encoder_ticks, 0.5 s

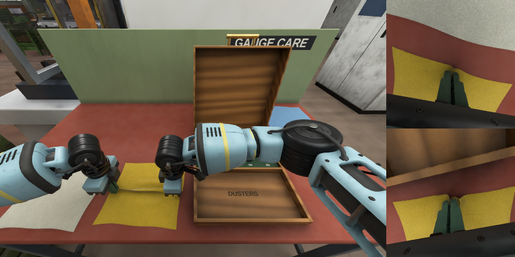R joints 104 3 -100 92 -98 80 0, 413 59 17, 0 0 -100, -100 0 0, 2. L joints 80 59 -71 118 -108 90 -33, 415 283 18, 0 0 -100, 100 0 0, 3. Torso joints 445. Base. Head 0 41. Camera 176 0 516, 75 0 -66, 0 -100 0
3237,2087,913,3093,932,2960,2046,2,2959,2719,1244,3393,820,3074,1669,3,445,0,0,2048,2050,2518

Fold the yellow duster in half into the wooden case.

3282,2096,963,3110,996,3010,2047,2,3012,2724,1285,3412,900,3143,1678,6,445,0,0,2048,2050,2518
